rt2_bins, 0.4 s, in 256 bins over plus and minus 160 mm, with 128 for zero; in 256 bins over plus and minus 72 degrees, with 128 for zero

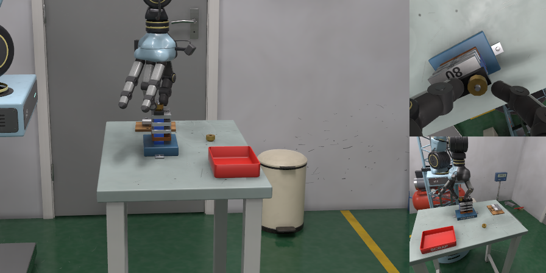R 494 71 142, 0 0 -100, -54 -84 0, 34, tips 0 -30 175, 30 121 160, 0 28 178, -30 125 157. Camera 361 -1657 533, 14 95 -27, 99 -14 1

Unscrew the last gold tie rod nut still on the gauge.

0 128 128 128 128 128 130 227 128 135 128 128 128 129 128 122 128 128 128 128
